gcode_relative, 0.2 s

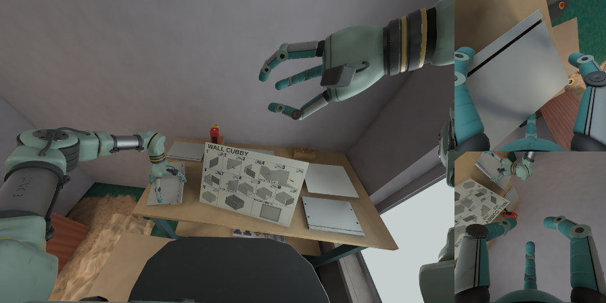R 407 -84 1377, 50 69 -52, 71 3 71, 50, tips 0 -33 146, 29 17 147, -29 17 147. L 481 300 877, -32 -3 -95, -94 -6 32, 142, tips 0 73 146, 79 -46 139, -80 -43 140. Base. Head 1 45. Camera 109 3 1501, 71 2 -71, 2 -100 0

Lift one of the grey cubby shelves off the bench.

T1 G91 G1 X0.0 Y-0.4 Z0.0 A0.0 B0.0 C0.0 S50.0
T2 G91 G1 X2.4 Y-5.4 Z0.1 A0.0 B-0.2 C-0.8 S139.6
M100 (base) 0.0 0.0 0.7
